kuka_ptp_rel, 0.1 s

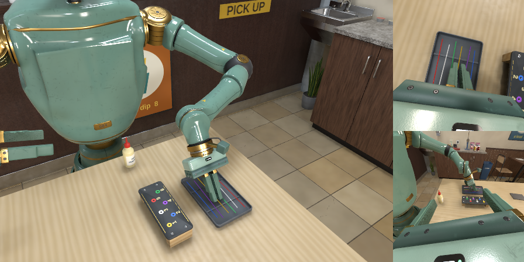R joints 46 52 -23 107 -77 87 -100, 456 -169 243, -6 96 -26, 95 13 27, 110. L joints 77 41 -87 105 62 -87 -80, 583 191 20, 55 5 -83, 6 -100 -2, 6. Torso joints 262. Camera 1029 -121 607, -72 40 -57, 48 88 1

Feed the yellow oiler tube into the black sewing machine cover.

R: PTP_REL {A1 0.03, A2 -0.02, A3 -0.03, A4 -0.05, A5 -0.01, A6 0.02, A7 -0.02}
L: PTP_REL {A1 0.02, A2 -0.06, A3 0.00, A4 -0.14, A5 0.01, A6 0.04, A7 -0.07}
L: GRIP(0.2)
